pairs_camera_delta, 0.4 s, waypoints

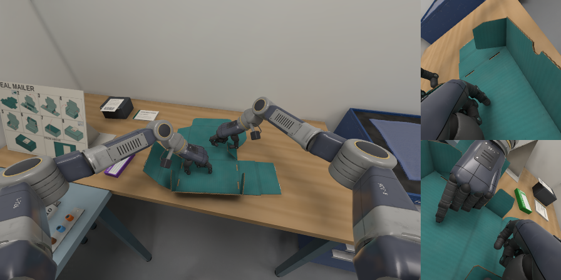R 56 33 736, -8 70 71, -99 -15 4, 28, tips 15 18 106, 16 78 108, 6 44 74, -10 40 66, -21 39 60. L -48 125 685, -1 71 70, -100 2 -4, 43, tips 15 -10 125, 15 -93 125, 6 -44 73, -10 -41 65, -21 -40 58. Base. Camera 586, 0 -71 -70

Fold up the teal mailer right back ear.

R: position x=-24 y=+22 z=+25 rotation rx=+0.1 ry=-0.2 rz=+0.3 grip=+3 thumb thumb_x=+1 thumb_y=-4 thumb_z=+1 index index_x=+0 index_y=-1 index_z=+0 middle middle_x=+0 middle_y=+0 middle_z=+0 ring ring_x=+0 ring_y=-1 ring_z=+0 little little_x=-1 little_y=+0 little_z=+0 | L: position x=-6 y=+14 z=+11 rotation rx=-0.3 ry=+0.5 rz=-0.2 grip=+11 thumb thumb_x=+0 thumb_y=+10 thumb_z=+0 index index_x=+0 index_y=-1 index_z=+0 middle middle_x=+0 middle_y=+0 middle_z=-1 ring ring_x=+0 ring_y=+0 ring_z=+0 little little_x=+0 little_y=+0 little_z=+0 | base forward=+0 left=+0 turn_left=+0.0
